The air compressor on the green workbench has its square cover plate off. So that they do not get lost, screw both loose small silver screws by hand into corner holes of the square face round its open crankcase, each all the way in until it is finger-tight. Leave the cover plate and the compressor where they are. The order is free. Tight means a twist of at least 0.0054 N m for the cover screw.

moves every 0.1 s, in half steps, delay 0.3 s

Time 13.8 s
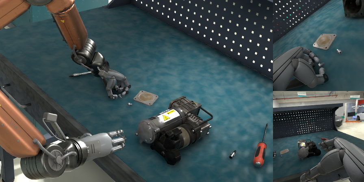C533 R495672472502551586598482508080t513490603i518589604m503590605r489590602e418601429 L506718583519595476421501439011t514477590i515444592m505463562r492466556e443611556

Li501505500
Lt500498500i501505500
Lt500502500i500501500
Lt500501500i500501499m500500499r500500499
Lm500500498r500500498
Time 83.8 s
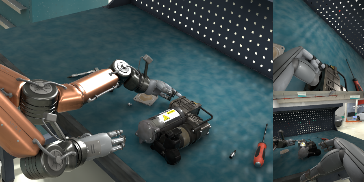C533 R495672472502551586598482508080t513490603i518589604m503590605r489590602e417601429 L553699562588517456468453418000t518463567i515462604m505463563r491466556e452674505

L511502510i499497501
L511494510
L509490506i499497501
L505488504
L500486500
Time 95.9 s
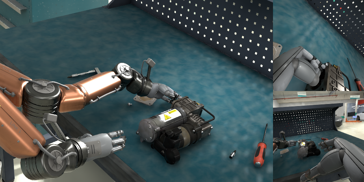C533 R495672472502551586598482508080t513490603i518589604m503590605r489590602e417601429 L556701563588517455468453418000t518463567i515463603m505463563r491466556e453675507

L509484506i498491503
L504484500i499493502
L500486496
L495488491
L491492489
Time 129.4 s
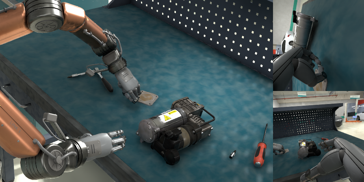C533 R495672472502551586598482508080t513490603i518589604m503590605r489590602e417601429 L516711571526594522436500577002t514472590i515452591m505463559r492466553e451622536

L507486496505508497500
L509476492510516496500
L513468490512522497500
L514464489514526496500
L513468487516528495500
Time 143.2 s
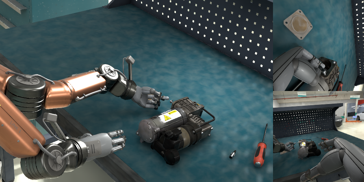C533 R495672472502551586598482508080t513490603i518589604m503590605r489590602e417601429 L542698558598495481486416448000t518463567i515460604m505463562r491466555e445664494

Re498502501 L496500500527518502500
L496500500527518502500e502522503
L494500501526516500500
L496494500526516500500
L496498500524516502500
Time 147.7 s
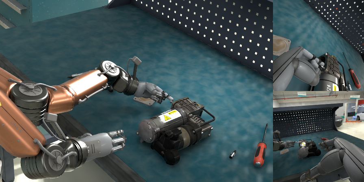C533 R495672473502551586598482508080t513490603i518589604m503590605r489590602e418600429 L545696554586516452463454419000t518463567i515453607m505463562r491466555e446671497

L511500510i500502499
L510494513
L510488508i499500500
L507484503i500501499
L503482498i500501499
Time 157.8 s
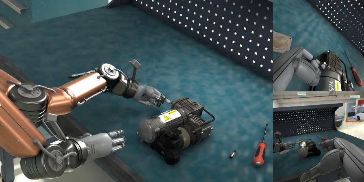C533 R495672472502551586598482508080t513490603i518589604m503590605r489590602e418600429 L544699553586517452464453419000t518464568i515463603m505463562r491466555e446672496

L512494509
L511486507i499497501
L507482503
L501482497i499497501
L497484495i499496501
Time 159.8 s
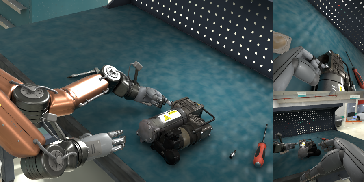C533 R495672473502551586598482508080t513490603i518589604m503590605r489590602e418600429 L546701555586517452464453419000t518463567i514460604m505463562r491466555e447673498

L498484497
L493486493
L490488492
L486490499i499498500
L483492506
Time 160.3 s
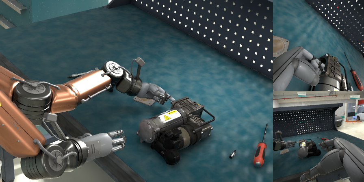C533 R495672473502551586598482508080t513490603i518589604m503590605r489590602e418600429 L547697555586517452464453419000t518463567i514458605m505463562r491466555e448670499

L488496507i499500500
L497498502i500501500
hold
hold
L507512512
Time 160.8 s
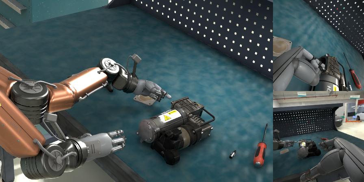C533 R495672472502551586598482508080t513490603i518589604m503590605r489590602e418600429 L544695555586517452464453419000t518463567i514459605m505463562r491466555e447669497

L514524522
L511518519
hold
hold
hold
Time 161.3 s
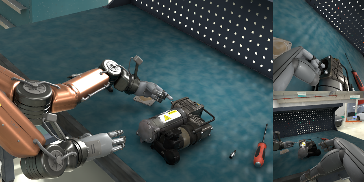C533 R495672473502551586598482508080t513490603i518589604m503590605r489590602e418600429 L546698558586517452464453419000t518463567i514460605m505463562r491466555e449671500

L499488494
L499478487
L504486484
L508500486
L502506487
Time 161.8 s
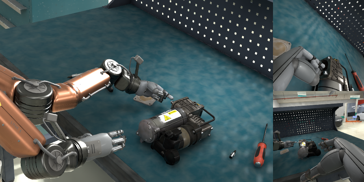C533 R495672473502551586598482508080t513490603i518589604m503590605r489590602e418600429 L546697558586517452464453419000t518463567i514460605m505463562r491466555e449670500

L493502488
L488502488
L488506488
L490514492
L493514497i500498501
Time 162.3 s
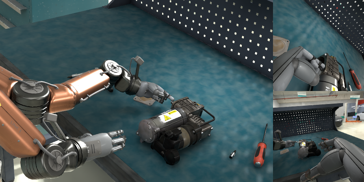C533 R495672473502551586598482508080t513490603i518589604m503590605r489590602e418600429 L546696554586517452464453419000t518463567i514459605m505463562r491466555e447669498

L497514499
L502514503i499496501
L507512507
L511508510i499497501
L511500510i499496501
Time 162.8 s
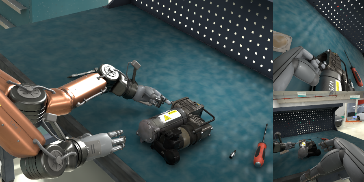C533 R495672472502551586598482508080t513490603i518589604m503590605r489590602e418600429 L544699553586517452464453419000t518463567i515462604m505463562r491466555e446672496

L511494510
L509488506i499497501
L507484503i499496501
L502484499
L498486497i500499500
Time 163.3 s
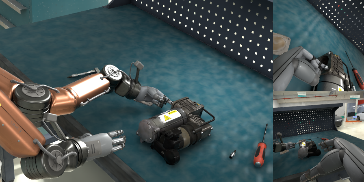C533 R495672473502551586598482508080t513490603i518589604m503590605r489590602e418600429 L547700555586517452464453419000t518463567i514460605m505463562r491466555e448672499

L493488493
L489490490
L488496488
L488504488
L488514491i499500500
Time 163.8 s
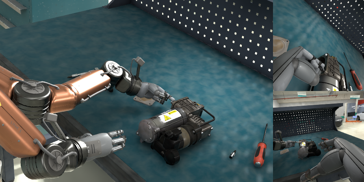C533 R495672473502551586598482508080t513490603i518589604m503590605r489590602e418600429 L547697555586517452464453419000t518463567i514458605m505463562r491466555e448670498

L491520494
L498516501i499498501
L502516503
L507514507i499496501
L511508510
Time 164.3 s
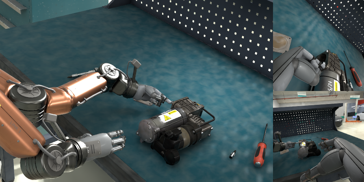C533 R495672472502551586598482508080t513490603i518589604m503590605r489590602e418600429 L544698552586517452464453419000t518463567i515462604m505463562r491466555e446671496

L511500510i500499500
L510494508
L509488506i500498501
L508486505
L502486499i500502500
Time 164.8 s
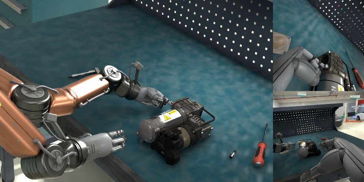C533 R495672473502551586598482508080t513490603i518589604m503590605r489590602e418600429 L546701555586517452464453419000t518463567i514459605m505463562r491466555e447673498

L496486498
L493486493i500502499
L491490489
L488496488
L487504489
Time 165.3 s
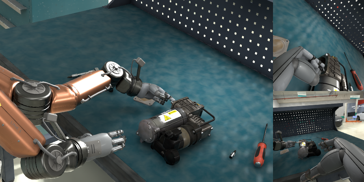C533 R495672473502551586598482508080t513490603i518589604m503590605r489590602e418600429 L547698555586517452464453419000t518463567i514457605m505463562r491466555e448670499

L488514491
L488520491i500507498
L490526495i500508498
L498526492i501509497
L509514499i501506498
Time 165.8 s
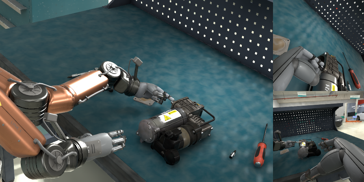C533 R495672473502551586598482508080t513490603i518589604m503590605r489590602e418600429 L545696554586516452464454419000t518463567i514452607m505463562r491466555e446670496

L511508507i501505498
L511502510i500502500
L511494510
L510488508500500500500
L509484506
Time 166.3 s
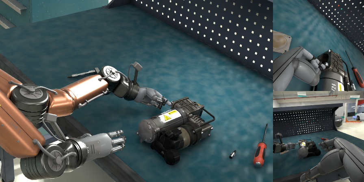C533 R495672472502551586598482508080t513490603i518589604m503590605r489590602e418600429 L546701554586517452464453419000t518463567i515465602m505463562r491466555e447673497

L504480500i500501499
L498482492i500501500
L492488491
L488492488
L488500488
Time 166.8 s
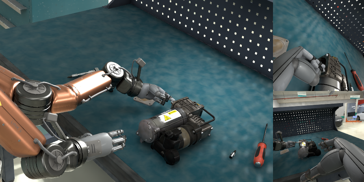C533 R495672473502551586598482508080t513490603i518589604m503590605r489590602e418600429 L548698556586517452464453419000t518463568i515462604m505463562r491466555e448671499

L487506489i499500500
L489510493i500499500
L493512497i500499500
L498514501i500497501
L502514503
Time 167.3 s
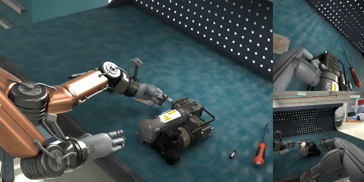C533 R495672472502551586598482508080t513490603i518589604m503590605r489590602e418600429 L545697553586517451464453419000t518463568i515462604m505463562r491466555e446670496

L506512506
L511508510i499497501
L511500510
L511494510
L509490506i499498501
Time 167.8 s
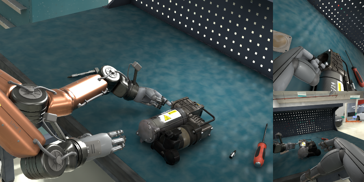C533 R495672472502551586598482508080t513490603i518589604m503590605r489590602e418600429 L545701553586518451464453419000t518463567i515461604m505463562r491466555e446672497

L507486503
L502484499i500499500
L498484497i500501500
L494486494
L490488492i501504499
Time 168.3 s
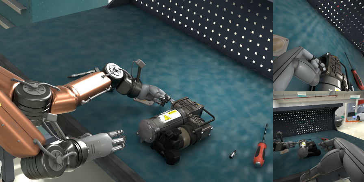C533 R495672472502551586598482508080t513490603i518589604m503590605r489590602e418600429 L548699555586517452464453419000t518463567i514457605m505463562r491466555e448671499

L485490498
L483492506
L488496507
hold
hold
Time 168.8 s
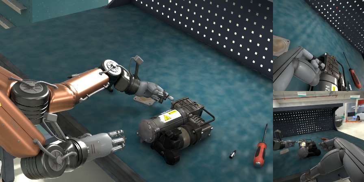C533 R495672472502551586598482508080t513490603i518589604m503590605r489590602e418600429 L545696554586517451464453419000t518463567i515459605m505463562r491466555e447669497

L507512512i500499500
L515524521
L511518519
Li499499500
hold
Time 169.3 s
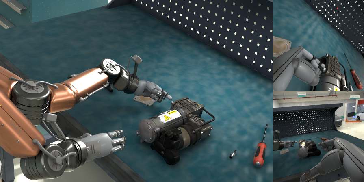C533 R495672472502551586598482508080t513490603i518589604m503590605r489590602e418600429 L545697557586518451464453419000t518463567i515461604m505463562r491466555e448670498

hold
L499486494
L500476488
L505484485
L508502486
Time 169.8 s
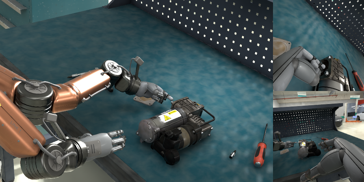C533 R495672473502551586598482508080t513490603i518589604m503590605r489590602e418600429 L546699558586518451464453419000t518463568i515462604m505463562r491466555e449671500

L502506487
L493502488
L488502488
L487506489
L489510493i500498501
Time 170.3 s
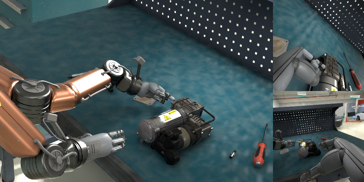C533 R495672473502551586598482508080t513490603i518589604m503590605r489590602e418600429 L547696554586517451464453419000t518463568i515462604m505463562r491466555e448669498

L493510497
L498514501
L502514503i499498501
L507512507
L511506510i499497501
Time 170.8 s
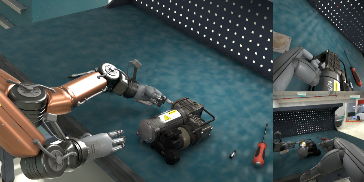C533 R495672472502551586598482508080t513490603i518589604m503590605r489590602e418600429 L544698552586517451464453419000t518463568i515462604m505463562r491466555e446671496

L512500509
L512494509i499497501
L509488506i499498501
L507486503
L502486499
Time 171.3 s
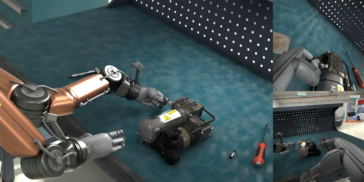C533 R495672473502551586598482508080t513490603i518589604m503590605r489590602e418600429 L547701554586518451464453419000t518463567i514459605m505463562r491466555e447672498

L498486497i500501500
L493486493
L489490490
L488498488i500503499
L487506489
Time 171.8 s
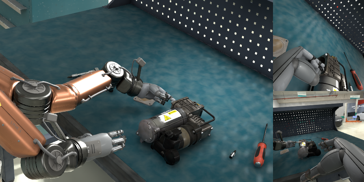C533 R495672473502551586598482508080t513490603i518589604m503590605r489590602e418600429 L547697555586517452464453419000t518463567i514458605m505463562r491466555e448670499

L488514491
L488522491i500505499
L490526495
L493530497i500508498
L497532499i500508497
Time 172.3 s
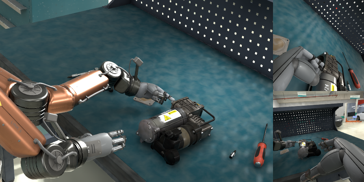C533 R495672473502551586598482508080t513490603i518589604m503590605r489590602e418600429 L546696553586516452464454419000t518463567i514453607m505463562r491466555e446670496

L503528498i500509497
L514504503i501506498
L512496509i501505498
L510488508i500501499
L508482505
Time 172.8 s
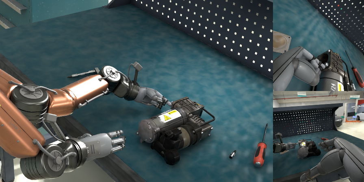C533 R495672472502551586598482508080t513490603i518589604m503590605r489590602e418600429 L546701554586518451464453419000t518463567i515464603m505463562r491466555e446673497

L504478500i500502499
L499482494i500503499
L492488491
L489492490i500504499
L488498488
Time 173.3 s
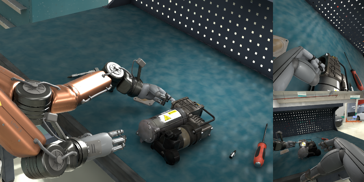C533 R495672473502551586598482508080t513490603i518589604m503590605r489590602e418600429 L548698555586517452464453419000t518463567i515461604m505463562r491466555e448671499

L487506489i500501500
L490510495
L493512497i500499501
L498514501i499497501
L502514503
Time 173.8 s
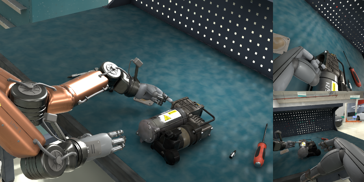C533 R495672472502551586598482508080t513490603i518589604m503590605r489590602e418600429 L545697552586517451464453419000t518463568i515463604m505463562r491466555e446670496

L505514509i500498501
L509508511i500498501
L512500509i500497501
L511494507i499497501
L509488506
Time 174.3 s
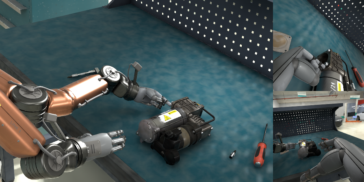C533 R495672472502551586598482508080t513490603i518589604m503590605r489590602e418600429 L545701553586518452464453419000t518463568i515462604m505463562r491466555e446672497

L507486503
L503486501
L498484497
L493486493
L489492490i500502499
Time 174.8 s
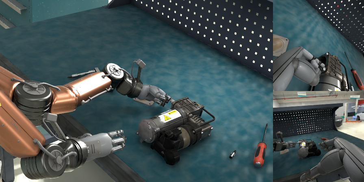C533 R495672472502551586598482508080t513490603i518589604m503590605r489590602e418600429 L548699555586517451464453419000t518463567i514458605m505463562r491466555e448671499

L488498488
L488504488i500502499
L488514491i501506498
L488520491i501510497
L491526494i501510497
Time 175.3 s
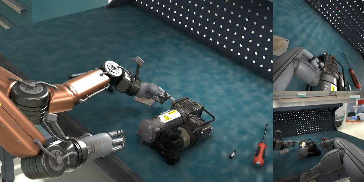C533 R495672473502551586598482508080t513490603i518589604m503590605r489590602e418600429 L546696553586517452464453419000t518463567i514454606m505463562r491466555e447669497

L498526492i501511497
L508514498
L512508504i500503499
L513504506i500502499
L515498505
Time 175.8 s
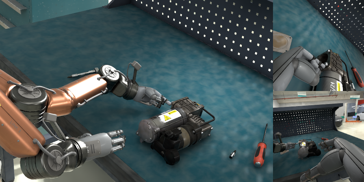C533 R495672472502551586598482508080t513490603i518589604m503590605r489590602e418600429 L545700553586517452464453419000t518463567i515462604m505463562r491466555e446672496

L511490507i500499500
L509482506
L504478500i500499500
L499482494i500501500
L495486491
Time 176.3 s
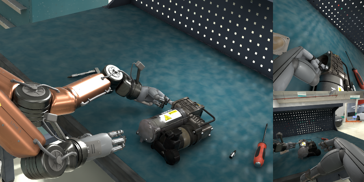C533 R495672473502551586598482508080t513490603i518589604m503590605r489590602e418601429 L547700555586518452464453419000t518463567i515461604m505463562r491466555e448672499

L490488492i500503499
L485492498i500502499
L483494506
L488496507i500498501
hold
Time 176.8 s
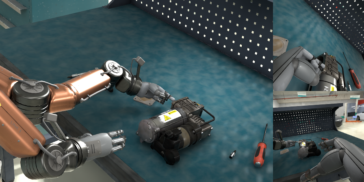C533 R495672472502551586598482508080t513490603i518589604m503590605r489590602e418600429 L546696554586517451464453419000t518463567i515461604m505463562r491466555e447669498

hold
hold
L507512512
L514524522
L511520519
hold
